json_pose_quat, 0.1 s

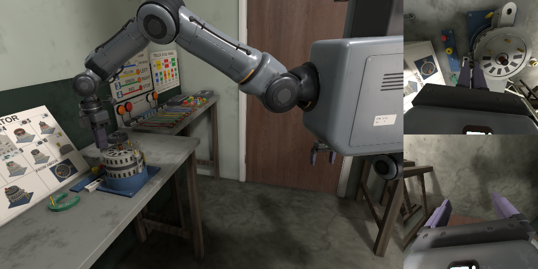R 480 -203 645, 0 0 -100, 0 100 0, 94. L 174 802 986, 0 0 -100, -62 -79 0, 10. Base. Camera -547 474 1288, 92 -3 -38, -6 -100 -7
{"right": {"position": [0.480, -0.203, 0.645], "rotation": [0.000, 0.000, -1.000, 0.000], "gripper": 0.094}, "left": {"position": [0.174, 0.802, 0.986], "rotation": [0.000, 0.945, -0.327, 0.001], "gripper": 0.010}, "base": [0.000, 0.000, 0.000]}

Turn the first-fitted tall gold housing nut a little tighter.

{"left": {"position": [0.174, 0.801, 0.986], "rotation": [0.000, 0.923, -0.384, 0.001], "gripper": 0.000}}
